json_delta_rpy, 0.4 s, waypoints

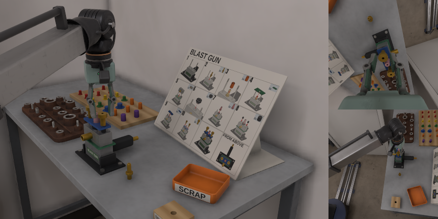R 866 469 166, 0 0 -100, -94 34 0, 35. Camera 447 -315 522, 58 72 -37, 78 -63 1

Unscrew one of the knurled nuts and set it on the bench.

{"arm": {"position": {"x": 0.3, "y": -0.1, "z": -0.2}, "rotation": {"roll": 0.0, "pitch": 0.0, "yaw": -0.2}, "grip": 0.00}}
